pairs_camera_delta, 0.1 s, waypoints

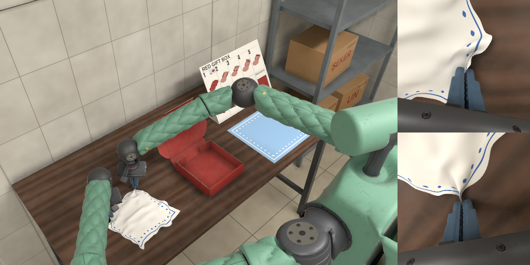R -269 221 1539, 0 74 68, -100 3 -3, 2. L -350 322 1427, 0 74 67, -91 28 -31, 2. Base. Camera 1214, 0 -74 -68

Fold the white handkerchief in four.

R: position x=+4 y=-9 z=-13 rotation rx=+0.1 ry=-0.1 rz=+0.4 grip=-1 | L: position x=+1 y=-5 z=-11 rotation rx=+0.2 ry=+0.3 rz=+0.1 grip=-2 | base forward=+0 left=+0 turn_left=+0.0
